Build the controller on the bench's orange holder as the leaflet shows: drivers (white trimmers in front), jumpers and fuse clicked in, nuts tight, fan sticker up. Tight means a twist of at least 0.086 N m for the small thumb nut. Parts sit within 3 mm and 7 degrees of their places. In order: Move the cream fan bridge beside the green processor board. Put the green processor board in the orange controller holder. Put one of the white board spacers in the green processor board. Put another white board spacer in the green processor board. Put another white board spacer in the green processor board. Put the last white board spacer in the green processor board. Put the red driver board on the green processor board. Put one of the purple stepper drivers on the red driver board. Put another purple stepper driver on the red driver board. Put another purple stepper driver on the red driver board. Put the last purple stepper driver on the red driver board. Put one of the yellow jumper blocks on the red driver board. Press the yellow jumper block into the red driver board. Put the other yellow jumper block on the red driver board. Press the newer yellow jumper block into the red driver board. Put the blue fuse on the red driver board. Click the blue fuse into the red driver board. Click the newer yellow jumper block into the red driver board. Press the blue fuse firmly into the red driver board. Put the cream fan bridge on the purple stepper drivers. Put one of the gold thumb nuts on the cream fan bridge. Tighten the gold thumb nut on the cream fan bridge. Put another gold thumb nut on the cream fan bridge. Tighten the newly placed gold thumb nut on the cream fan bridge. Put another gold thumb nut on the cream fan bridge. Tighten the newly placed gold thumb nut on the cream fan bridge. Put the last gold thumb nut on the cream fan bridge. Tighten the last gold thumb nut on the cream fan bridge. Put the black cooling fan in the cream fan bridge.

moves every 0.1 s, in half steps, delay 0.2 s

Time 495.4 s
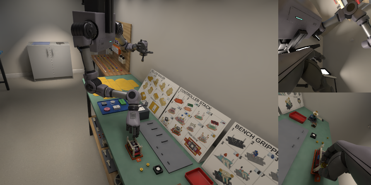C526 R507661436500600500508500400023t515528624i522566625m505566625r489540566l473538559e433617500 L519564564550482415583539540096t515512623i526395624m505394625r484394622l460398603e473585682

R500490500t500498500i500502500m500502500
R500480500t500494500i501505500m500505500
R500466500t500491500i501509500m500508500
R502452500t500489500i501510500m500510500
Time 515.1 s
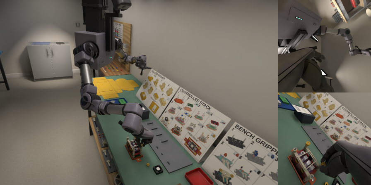C526 R516661415499600499576502564006t515536624i521559626m505557625r489540562l473537556e442619449 L519596564550482415583539540096t515512623i526395624m505394625r484394622l460398603e473617682

R500500502500610496500l500501498
R502500502500610498500r500501497l500501498
R502500502500610498500
R502500500498612498500r500501498l500501498
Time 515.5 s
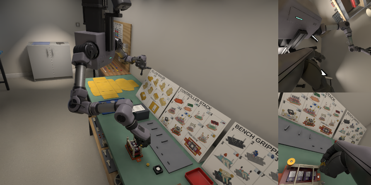C526 R516661416499600500599501488006t515536624i521559626m505557625r488541558l473538554e422628453 L519596564550482415583539540096t515512623i526395624m505394625r484394622l460398603e473617682

R502500500498612500500
R502500500498614500500
R502500498498612500500
R502500498498610502500m500493497r500501500l500501499
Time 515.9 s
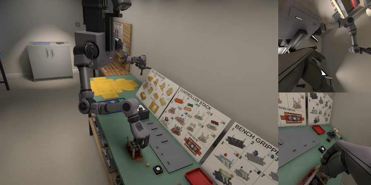C526 R516661416500600500558500418006t515536624i521558626m505556625r488542556l472539551e431639469 L519596564550482415583539540096t515512623i526395624m505394625r484394622l460398603e473618682

R502500498500612502500t501512496i499493498m500495498
R502500498500612502500t500504498i500498499m500499499l500501500
R500500498498604502500t500501500i500501500m500501500r500499500l500499501
R500498500498562502500t501500500
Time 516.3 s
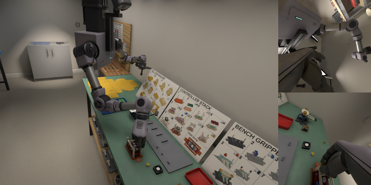C526 R516661415501600501479501402007t515535624i521558626m505556625r488543556l472540551e451638480 L519596564550482415583539540096t515512623i526395624m505394625r484394622l460398603e472618682

R500498500498512502500i500502500m500501500
R500500500500458502500t501500500i500502500m500501500
R500502502500418502500t501498499i500504500m500503500
R498502502500396500500t500497499i500504500m500504499
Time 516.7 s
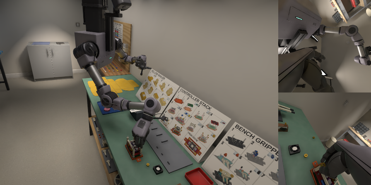C526 R516661415500600499450500414011t515533625i522559626m505558625r488542556l473539552e463631480 L519596564550482415583539540096t515512623i526395624m505394625r484394622l460398603e473618682

R498500502500392500500t500497499m500504499
R498498500500388500500t500499500m500502500r500499503l500499502
R498498500500390500500m500501501r500499505l500499505
R500500500502386500500r500498506
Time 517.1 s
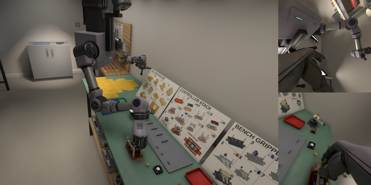C526 R516661416499600499523500403018t515530624i522563626m505562624r488542556l473539552e446640479 L519596564550482415583539540096t515512623i526395624m505394625r484394622l460398603e473617682

R498500500502390500500i500499500r500499506l500499505
R498498500504390498500r500500505
R498500500504390498500l500500503
R498498498504390500500
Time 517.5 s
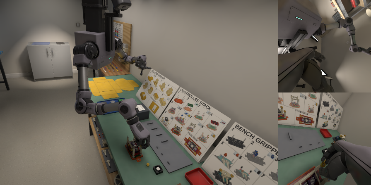C526 R516661416498600498588501452018t515530624i522563626m505563625r489540563l473537557e427637465 L519596564550482415583539540096t515512623i526395624m505394625r484394622l460398603e473617682

R500498498504388500500r500500501
R502498498504388500500
R500498498502388500500t500501500i500498500m500498500
R500498498502388500500t500504500i499494500m500495500
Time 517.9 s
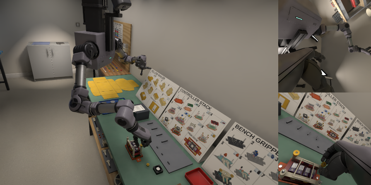C526 R515661415499600498595501531017t515530624i522563626m505563625r489540566l473538560e425626450 L519596564550482415583539540096t515512623i526395624m505394625r484394622l460398603e473618682

R502498500504396501500
R502496504504436501500t500504500i500499499m500500499
R498496502502486502500t500504500m500502500
R494500499500542502500t500503499i500496499m500498500
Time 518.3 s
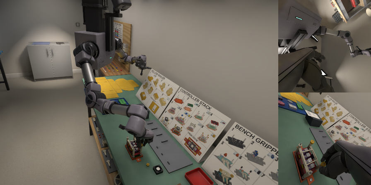C526 R516661415501600500547500588011t515533624i522560626m505559625r489540566l473538560e449616449 L519596564550482415583539540096t515512623i526395624m505394625r484394622l460398603e472618682

R498502500500584502500t501508497i499491498m500494498r500500498l500500498
R499502504500604500500t502514495i499487497m500491497r500500497
R498500502500608500500t502515494l500500497
R500500502502612498500t502515495r500500497
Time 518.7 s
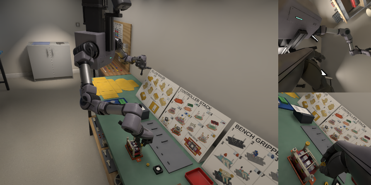C526 R516661415499600499577501564009t515535624i522559626m505558625r489540565l473538559e441619449 L519596564550482415583539540096t515512623i526395624m505394625r484394622l460398603e473617682

R500500502502614498500r500500497l500500498
R502500502500612498500l500500498
R502500502498612498500i499489496m500493497r500500497l500500498
R502500500498614498500
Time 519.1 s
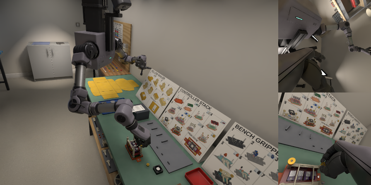C526 R516661416499600500599501488007t515536623i521559626m505557625r489540561l473538556e423628452 L519596564550482415583539540096t515512623i526395624m505394625r484394622l460398603e473617682

R502500500500614498500r500501497l500501498
R502500498500612500500
R502500498498612502500
R502500498498614502500m500495497r500501498l500501498
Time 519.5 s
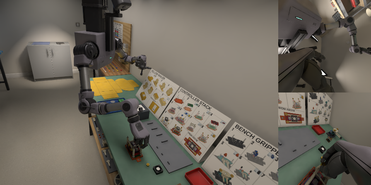C526 R516661416501600501559500419007t515536624i521558626m505557625r488541558l473538554e431639469 L519596564550482415583539540096t515512623i526395624m505394625r484394622l460398603e473618682

R502500498498612502500t501511496i499492497m500497498r500501499
R502500498498612502500t500504499i500498500m500499500l500499500
R500500498498602502500t500501500i500501500m500500501r500499501l500499501
R500498500500562502500t501500500m500501500
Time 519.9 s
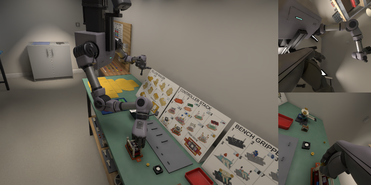C526 R516661415501600500479500402007t515535624i521558625m505556624r488542556l472539552e452638480 L519596564550482415583539540096t515512623i526395624m505394625r484394622l460398603e472618682

R500500500500512502500i500502500
R500500500500458502500t501500499m500501499
R500500502500418502500t501498499i500503500m500503500
R498500502500398500500m500503500
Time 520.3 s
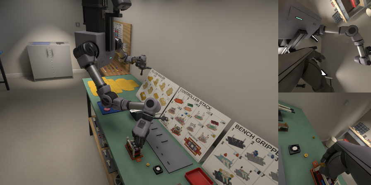C526 R516661415500600500450500413011t515533624i522560626m505558625r488541557l473538553e463631480 L519596564550482415583539540096t515512623i526395624m505394625r484394622l460398603e473618682

R498500500500392500500t500498500m500503500
R498500500500388500500t500500501i500502500m500502500r500500503l500500502
R498500500500388498500r500499505l500499504
R498500502502390498500r500499506l500499505
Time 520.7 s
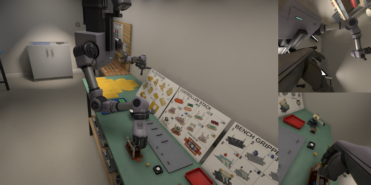C526 R516661415499600500524500403016t515531624i522562626m505561625r488541557l473538553e446639479 L519596564550482415583539540096t515512623i526395624m505394625r484394622l460398603e473617682

R498500502502390500500r500499505l500500504
R500498500502388500500r500500504l500500503
R500498498504390500500m500501501
R498500498504392500500
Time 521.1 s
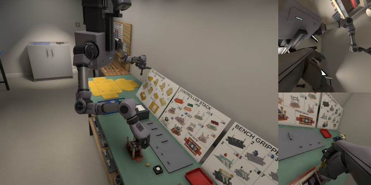C526 R516661416499600498588500452017t515531624i522563626m505562625r489540564l473538558e427637465 L519596564550482415583539540096t515512623i526395624m505394625r484394622l460398603e473617682

R498500498504390500500
R500498498504390500500i500499500
R501496496504392500500t500502500i500497500m500497500
R502498498502388500500t500505500i499493500m500494500
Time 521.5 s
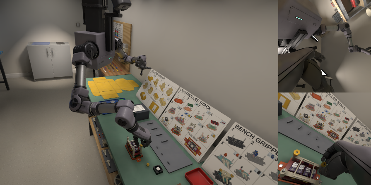C526 R515661415499600498595502531017t515531624i522563626m505563626r489540566l473538559e425626450 L519596564550482415583539540096t515512623i526395624m505394625r484394622l460398603e473618682

R502498500502396502500
R500498504502434502500t499505500i500498499m500494499
Rt500501499i500494498m500498499
R494498503502496504500t500509497i499493498m500497498r500500499l500500499
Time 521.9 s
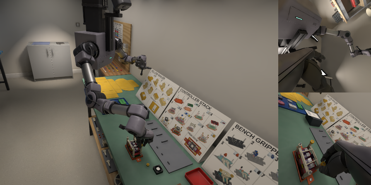C526 R516661415501600499547501588010t515534625i522560627m505558626r489540566l473538559e449616449 L519596564550482415583539540096t515512623i526395624m505394625r484394622l460398603e472618682

Rt502514495i499490497m500494497r500500497l500500497
R500500500500500502500t503518494i499490497m500492496
Rt503518494m500492496r500500497
Rt503515495i499492498m500493497r500500497l500500498
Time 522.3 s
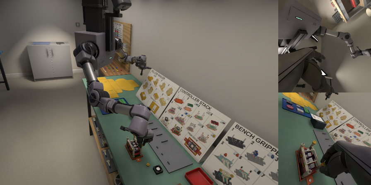C526 R516661415500600500543500590007t514535624i521558626m505557625r489540564l473538557e454613450 L519596564550482415583539540096t515512623i526395624m505394625r484394622l460398603e473618682

R498500500500508500500l500500498
R498500500500546500500r500500497l500500498
R498500500500588500500r500501497l500501498
R498500500500606500500
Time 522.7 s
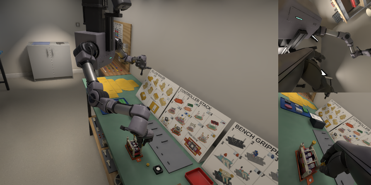C526 R516661415500600499548501587007t515535624i521558626m505556625r489540560l473538555e453614450 L519596564550482415583539540096t515512623i526395624m505394625r484394622l460398603e473618682

R498500502500610498500t502517494i499490496m500492496r500501498l500501498
R500500502500614498500r500501498l500501498
R500500502500610496500
R502500502500612496500r500501499l500501499
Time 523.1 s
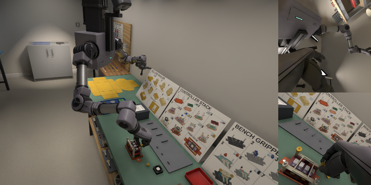C526 R516661415499600499596502529006t516536624i521559626m505557625r488541557l473539553e429624449 L519596564550482415583539540096t515512623i526395624m505394625r484394622l460398603e473617682

R502500502500610498500
R502500500500612498500
R502500500498612500500
R502500500498612502500
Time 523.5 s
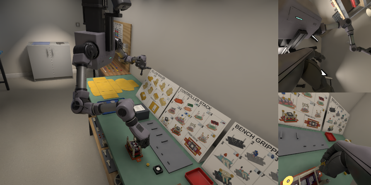C526 R516661416500600501586500449006t516536624i521558626m505556625r488542556l472540551e424634460 L519596564550482415583539540096t515512623i526395624m505394625r484394622l460398603e473618682

R502500498498612502500
R502498498498614502500
R502498498498614502500t501513496i499492498m500495498
R502500498498612502500t500504498i500498499m500499499
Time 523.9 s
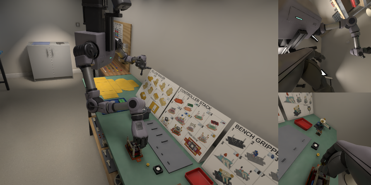C526 R516661416501600501520501402006t516536624i521558626m505556625r488542556l472540551e441640476 L519596564550482415583539540096t515512623i526395624m505394625r484394622l460398603e472618682

R502498498498604502500t500501500i500501500m500501500
R500498500498560502500t500500499
R500498500498514502500t501500500i500502500m500501500
R500500500500458502500m500501500
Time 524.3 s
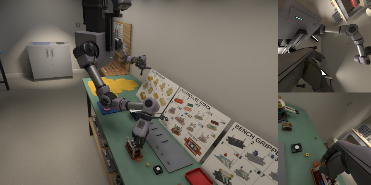C526 R516661415501600500448500415009t515534625i521559626m505557625r488542556l472540551e461633480 L519596564550482415583539540096t515512623i526395624m505394625r484394622l460398603e472618682

R500500500500418502500t501498500i500503500m500503500
R498500500500398500500t500497500i500504500m500504500
R498500502500390500500t500496499m500504499
R498500500500390500500t500499500m500502500r500499502l500499502
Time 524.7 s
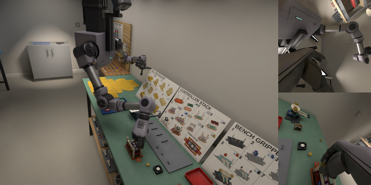C526 R517661415500600500483500401013t516532625i522561626m505560625r488542556l472540551e456636481 L519596564550482415583539540096t515512623i526395624m505394625r484394622l460398603e473618682

R498500500500390500500t499500500r500499505l500499504
R498500500502388498500r500498506l500499505
R498500500502388498500i500499499r500498506l500499505
R498498500502390500500r500499505l500499504
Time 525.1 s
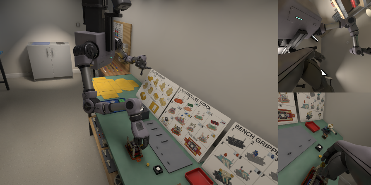C526 R516661416499600499561500421018t516530624i522564626m505562625r488541559l473539554e436640473 L519596564550482415583539540096t515512623i526395624m505394625r484394622l460398603e473617682

R500498500504392500500
R500498500504388500500
R498498498504388500500r500500501l500500501
R498498496504390500500
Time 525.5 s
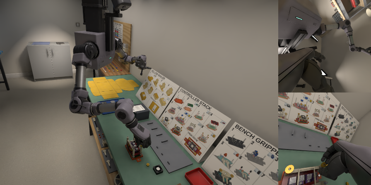C526 R516661416499600499600501491017t515530624i522563625m505562625r489540565l473538559e423631456 L519596564550482415583539540096t515512623i526395624m505394625r484394622l460398603e473617682

R500500496502388500500t500502500m500499500
R502500498502390500500t500505500i500497500m500495500
R502498502504398501500
R500496504504438501500t500505500i500501500m500495500
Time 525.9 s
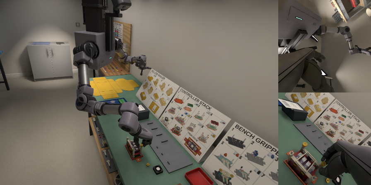C526 R515661415500600498574501567016t515531624i522563625m505562625r489540566l473538559e435621449 L519596564550482415583539540096t515512623i526395624m505394625r484394622l460398603e473618682

R499496504502486502500t500504500m500501500
R496500500500542502500t500504498i500499499m500499499
R498502500500584502500t501509497i500494499m500496498r500501498l500500498
R499502504500604500500t502514495i499491498m500492497r500500497
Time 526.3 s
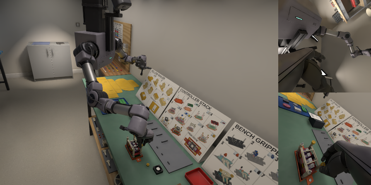C526 R516661415500600499550500587011t515535625i522563625m505559625r489540566l473538560e452614449 L519596564550482415583539540096t515512623i526395624m505394625r484394622l460398603e473618682

R499500504502610498500t502515495m500491496l500500497
R500500504502610498500i499492498r500500497
R502500504502612498500r500500497l500500498
R503500506500614498500m500493497l500500498
